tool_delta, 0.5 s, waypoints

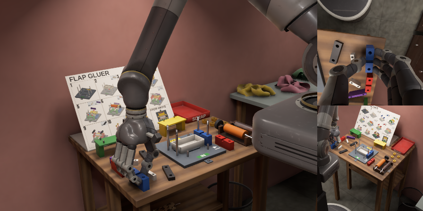R -84 500 878, -4 100 -3, -79 -5 -61, 18, tips 0 -23 176, 30 19 178, 0 18 178, -30 18 179. Base. Camera 547, -1 32 95, 100 4 0

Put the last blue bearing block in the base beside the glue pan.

R500497493500500500483t500516494i500492497m500492497r500492497
